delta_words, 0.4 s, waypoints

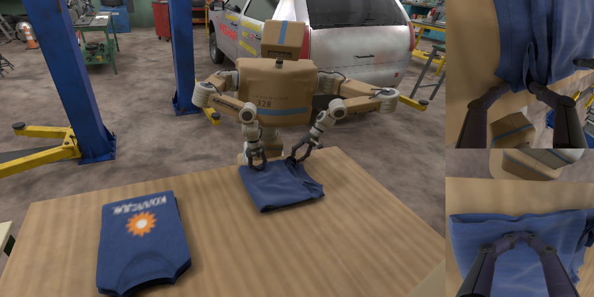R 191 770 897, 26 97 2, 93 -26 25, 0, tips 0 -4 146, 0 5 148. L 385 766 976, -48 86 -19, -83 -51 -23, 32, tips 0 24 146, 0 -24 147. Base. Camera 1574, 1 59 81, 100 -2 0

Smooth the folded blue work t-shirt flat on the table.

R down 1 tipaway 0t500528481i500456465 L right 1 up 3 near 1 tipaway 0 close 11t500500500i500500500 B500500500
